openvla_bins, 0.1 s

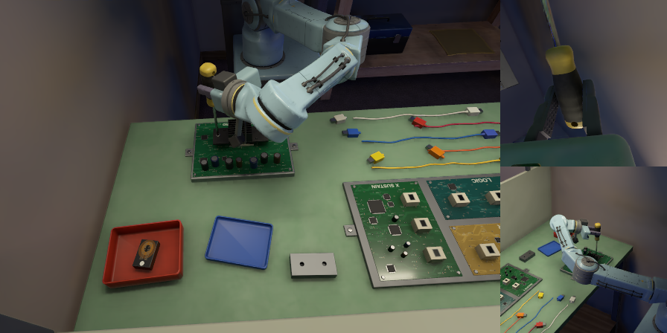R -91 -158 604, -70 -36 62, -68 60 -41, 30. Camera 570, -3 -61 -79

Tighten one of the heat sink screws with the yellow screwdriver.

127 127 129 129 136 140 1
